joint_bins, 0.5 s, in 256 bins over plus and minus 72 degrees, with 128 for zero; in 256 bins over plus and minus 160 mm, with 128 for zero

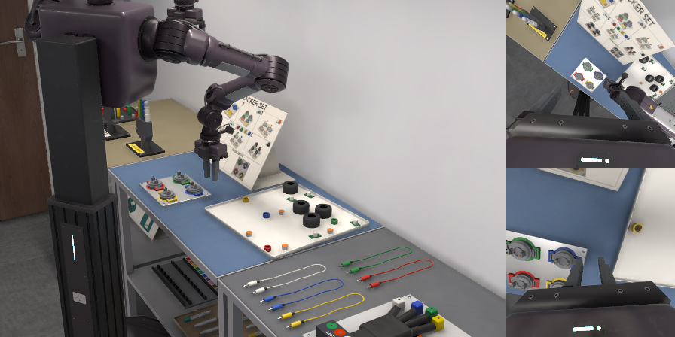R joints 59 50 -101 108 -62 -29 -20, 336 -189 84, 0 0 -100, -28 -96 0, 29. L joints 153 -5 -130 95 -36 58 -164, 440 -49 501, 0 0 -100, 0 -100 0, 110. Torso joints 856. Base. Camera -1491 -1171 971, 84 38 -38, 41 -91 0

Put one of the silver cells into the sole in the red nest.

136 160 115 129 145 140 43 66 128 128 128 128 128 128 128 255 128 128 128 128
